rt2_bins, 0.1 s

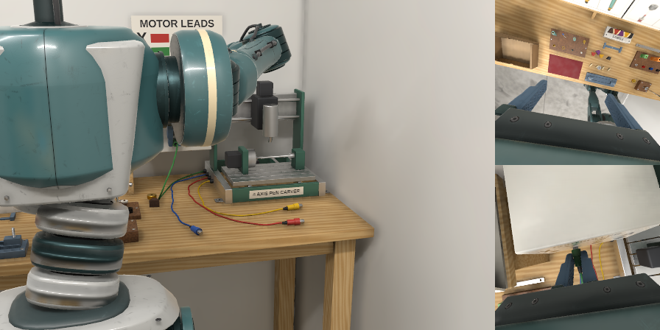R 646 -251 147, 45 0 -89, 0 -100 0, 15. L 428 392 408, 0 0 -100, 0 -100 0, 110. Base. Camera -813 -57 499, 93 -25 -28, -26 -97 1

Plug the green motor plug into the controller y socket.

0 130 128 128 128 128 128 254 128 128 128 128 128 128 0 128 128 128
